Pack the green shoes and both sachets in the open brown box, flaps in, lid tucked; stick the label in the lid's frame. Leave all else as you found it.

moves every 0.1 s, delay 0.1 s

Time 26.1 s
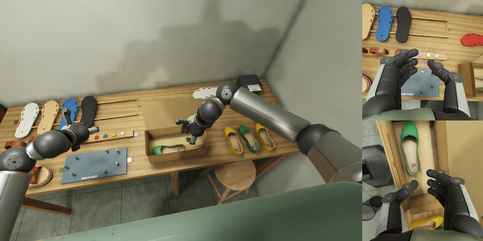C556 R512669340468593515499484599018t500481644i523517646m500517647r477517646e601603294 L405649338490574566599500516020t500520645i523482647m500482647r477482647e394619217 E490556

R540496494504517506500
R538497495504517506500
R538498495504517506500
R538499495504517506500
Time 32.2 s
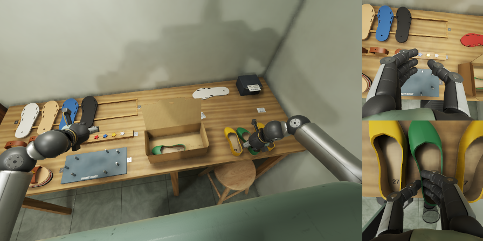C556 R586697340494598520597500526000t500491644i523505645m500506646r477506646e620606260 L405649339490574566599500516020t500520645i523482647m500482647r477482647e393620217 E490556

R499484498505500501500i500491496e503501486
R497472497508499502500e502505473
R494462496512497502500i500490496e505501466
R490459496514494502500t500519490i500490495m500487494e510492467
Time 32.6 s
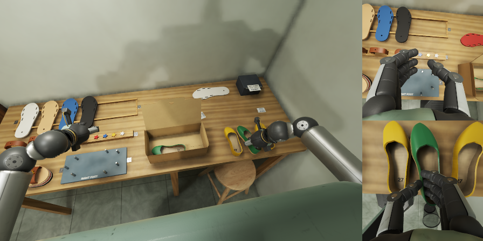C556 R585686340492595531596500527000t500492643i523505645m500506647r477505645e622606249 L405649338490574566599500516020t500520645i523482647m500482647r477482647e393620217 E490556

R484462495515490500500e512488472
R480467495514488499500
R478469495514487499500
R478470496514487499500
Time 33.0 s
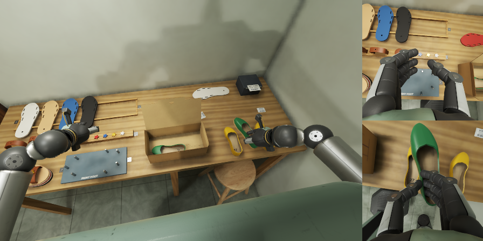C556 R577671339485586548590492542000t500492644i523504645m500506647r477505645e626601238 L405649339490574566599500516020t500520645i523482647m500482647r477482647e393620218 E490556

R477471495513486499500
R475472496512486499500
R472474498512486499500
R465480501510485499500
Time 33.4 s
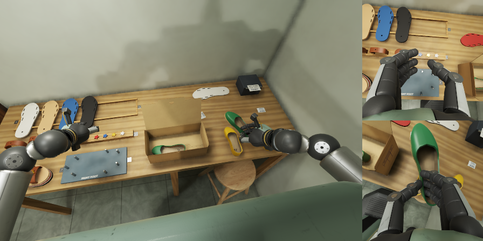C556 R567659338476577559580481557000t500492644i523504645m500506647r477505645e627599232 L405649339490574566599500516020t500520645i523482647m500482647r477482647e393620218 E490556

R457486505507483498500
R452491509505483498500
R450496511503483498500
R449498512501483498500e485516543
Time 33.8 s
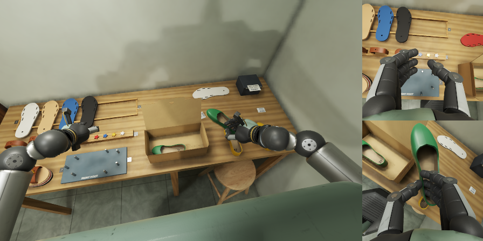C556 R546655342463573558563474573000t500492644i523504645m500506647r477505645e623605242 L405649339490574566599500516020t500520645i523482647m500482647r477482647e393620218 E490556

R449498511501483497500e484512547
R453500509501483495500
R458503506501483493500i500491496m500487493r500492497
R463505504501484491500
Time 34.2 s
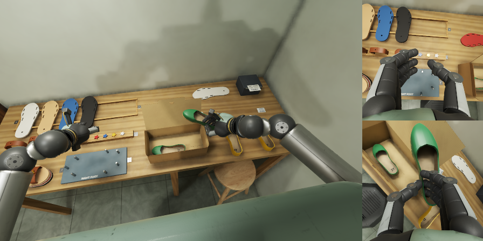C556 R525655346455575548539468586000t500492644i523504645m500506647r477505645e614611261 L405649338490574566599500516020t500520645i523482647m500482647r477482647e393620217 E490556

R467506502501485490500
R470507501501486489500
R474508500501487488500
R476508499501487487500
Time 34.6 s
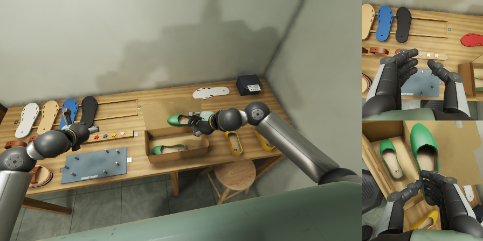C556 R512659347459582540514462591000t500492644i523504645m500506646r477505646e603615274 L405649338490574566599500516020t500520645i523482647m500482647r477482647e393620217 E490556

R478507499501488488500
R483506499501491491500
R488504499501493493500
R493502499501496496500
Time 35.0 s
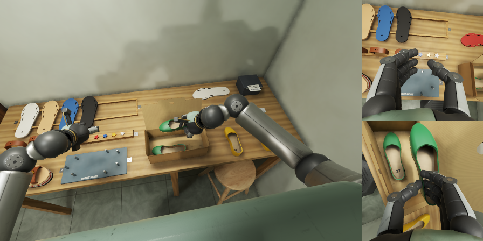C556 R504662347466587536495460591000t500492644i523504645m500506646r477505646e593616283 L405649338490574566599500516020t500520645i523482647m500482647r477482647e394619217 E490556

R498500499500498498500
hold
hold
hold
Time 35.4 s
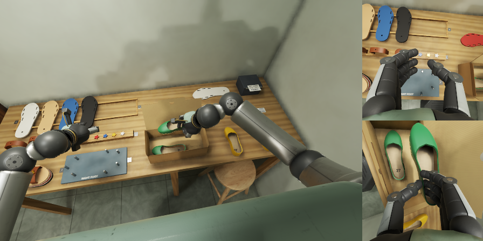C556 R503662347467587535492460591000t500492644i523504645m500506646r477505646e592616285 L405649338490574566599500516020t500520645i523482647m500482647r477482647e394620217 E490556

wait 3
R501500499
hold
hold
Rt500518490m500486492
hold
R500503499498500500500
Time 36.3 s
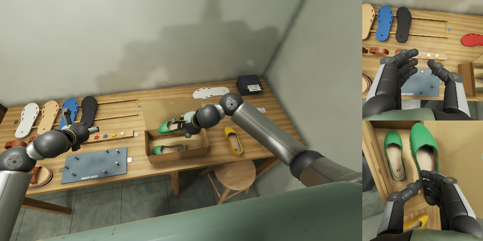C556 R503663347467587535492460591000t500492644i523504645m500506646r477505646e592616284 L405649338490574566599500516020t500520645i523482647m500482647r477482647e394620217 E490556

R499509499494500500500
R496516500490500499500
R496522501488501498500e484494519
R496528500490501498500e490492517
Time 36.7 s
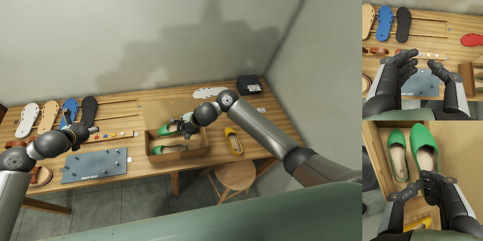C556 R502670347468592524492473596000t500492644i523504645m500506646r477505646e586615289 L405649338490574566599500516020t500520645i523482647m500482647r477482647e394620217 E490556

R499533500493500499500e493497508
R500535499496500500500
R501533499
R502529499
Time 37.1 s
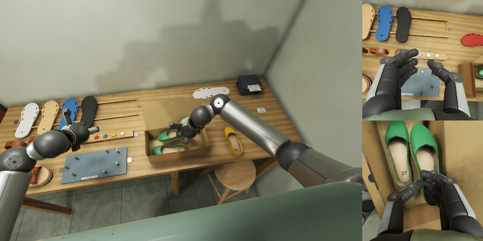C556 R501685347469594517492480598000t500492644i523504645m500506646r477505646e584616290 L405649338490574566599500516020t500520645i523482647m500482647r477482647e394619217 E490556

R502524499
R502518499
R501513499
hold
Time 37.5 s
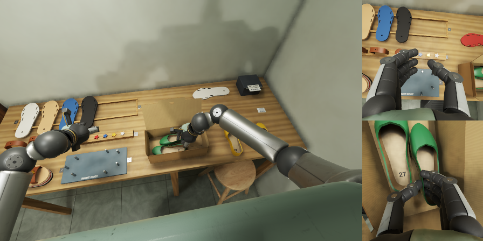C556 R501694347469594517492480598000t500492643i523504645m500506646r477505646e584617288 L405649338490574566599500516020t500520645i523482647m500482647r477482647e394620217 E490556

R501502499
R501501499
hold
Rt500514493i500493497m500489494r500494497
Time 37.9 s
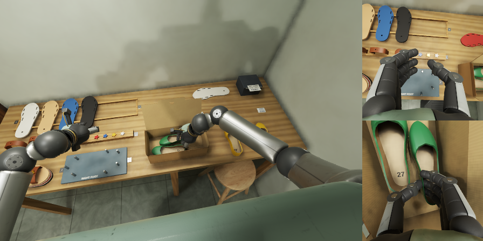C556 R501694347469593517492480598000t500492643i523504645m500506646r477505646e584617288 L405649338490574566599500516020t500520645i523482647m500482647r477482647e394619217 E490556

Rt500505498i500498499m500496498r500498499
Rt500499500i500501500m500501500r500501500
hold
Rt500499500i500501500m500501500r500501500
Rt500499500i500501500
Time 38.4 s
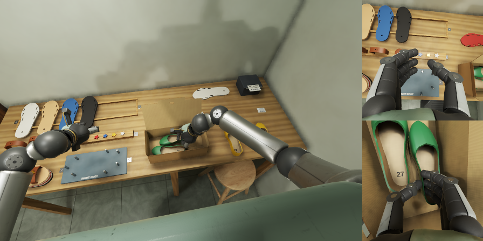C556 R501694347469594517492480598001t500490644i523505645m500508647r477507647e584617288 L405649338490574566599500516020t500520645i523482647m500482647r477482647e394620217 E490556

Rt500497499i500503500m500503499r500503499
Rt500492500i500509501m500508500r500508500
Rt500490501i500511502m500507500r500508500
Rt500489502
R501498499t500490502i500504501
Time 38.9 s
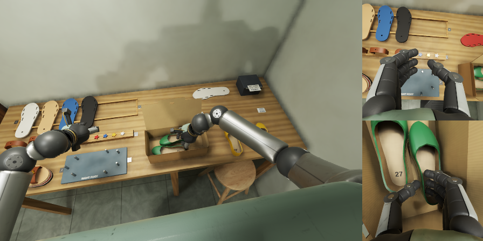C556 R501694347469594517492480598014t500484644i523515646m500515646r477514646e584617288 L405649338490574566599500516020t500520645i523482647m500482647r477482647e394620217 E490556

R502490499t500491501
R503478501t500494501
R507466502502500500500t500501500
R513458502503500501500t500505500
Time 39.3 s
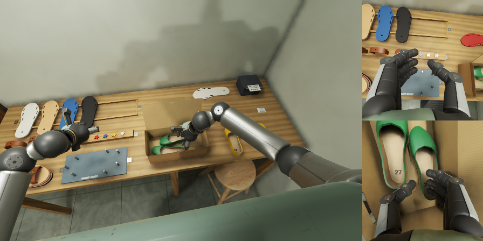C556 R503685348469593518492478597022t500476645i523516646m500516647r477515646e586616288 L405649338490574566599500516020t500520645i523482647m500482647r477482647e394620217 E490556

R522458500505503502500t500506500
R529462500506508503500
R531475500505512504500e534493483
R530487500504515505500e531494479
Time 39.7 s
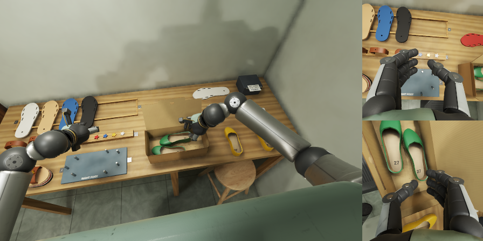C556 R514670348468590529503471596016t500482645i523516646m500516647r477515646e598613284 L405649338490574566599500516020t500520645i523482647m500482647r477482647e393619217 E490556

R529494500503517506500
R527497501503518506500
R526498501503518506500
R526497502502517506500
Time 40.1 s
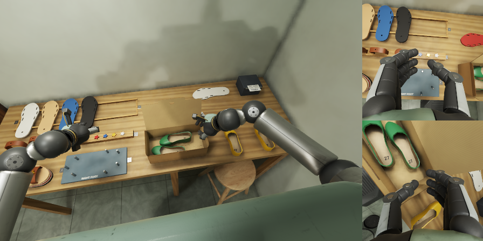C556 R526669349469586541531469590016t500482645i523516646m500516647r477516646e609611273 L405649338490574566599500516020t500520645i523482647m500482647r477482647e393620217 E490556

R526498504502517506500
R524499508502518506500
R522501512502518506500
R520501517501517507500
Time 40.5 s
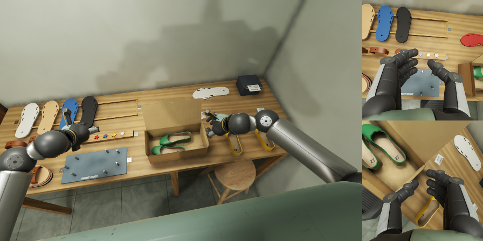C556 R536669353474583550556471577016t500482645i523516646m500516647r477516646e614610265 L405649339490574566599500516020t500520645i523482647m500482647r477482647e393620217 E490556

R518504526500517507500
R514506535500517507500
R511508543499517507500e480510518
R509510548498516507500e475509525
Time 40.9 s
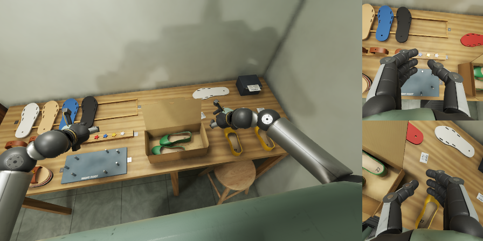C556 R543672368478581555577479560016t500482645i523516646m500516647r477516646e609613268 L405649339490574566599500516020t500520645i523482647m500482647r477482647e393620217 E490556

R507510551498515507500e470508529
R507510551498515507500e469506530
R507509548498515507500e470502531
R506508543498514506500
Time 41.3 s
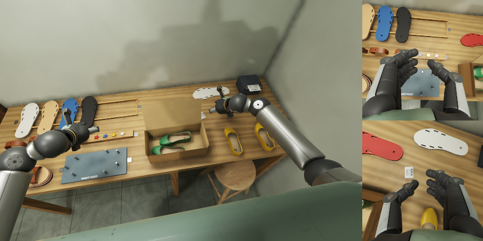C556 R546677391482581556590491542016t500482645i523516646m500516647r477516646e596615281 L405649338490574566599500516020t500520645i523482647m500482647r477482647e393620217 E490556

R505505532499510505500
R504504521500507503500
R503501510
R500499502
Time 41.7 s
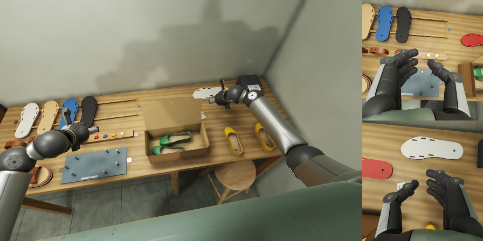C556 R548679401484581557595496532016t500482645i523516646m500516647r477516646e589615288 L405649338490574566599500516020t500520645i523482647m500482647r477482647e393619217 E490556

R500499499500500500500
hold
hold
Ri500501500m500501500r500501500
Rt500492503i500512503m500509503r500512503
